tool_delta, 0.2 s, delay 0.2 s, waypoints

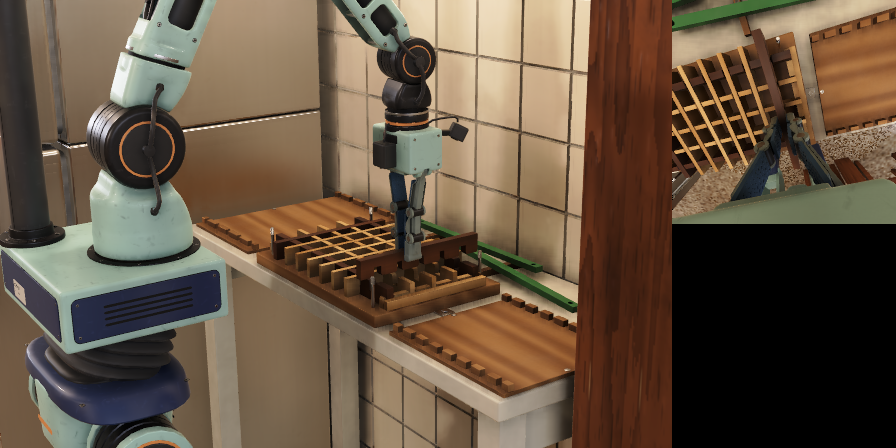R 95 503 1527, 0 100 1, 54 0 -84, 11. Base. Camera 590, -1 29 96, 100 3 0

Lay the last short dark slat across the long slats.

R500499513500500500489 B500500500
